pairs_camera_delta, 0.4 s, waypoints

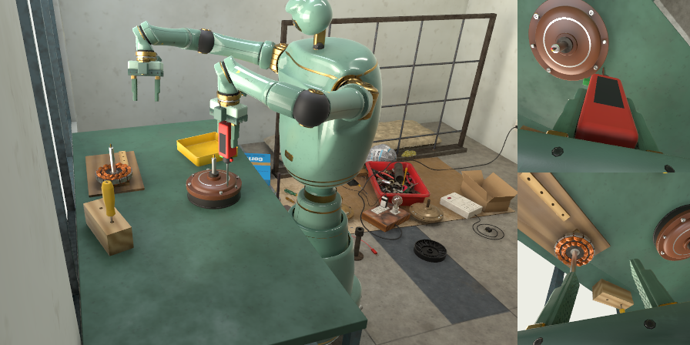R -386 -257 1658, -3 99 14, 100 3 -2, 63. L -92 -95 1449, -5 88 47, 75 34 -57, 42. Base. Camera 842, 4 -88 -47

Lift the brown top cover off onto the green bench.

R: position x=+122 y=+87 z=-41 rotation rx=+10.3 ry=+0.3 rz=-0.1 | L: position x=+6 y=+67 z=-135 rotation rx=+0.0 ry=-0.1 rz=+0.0 grip=-10
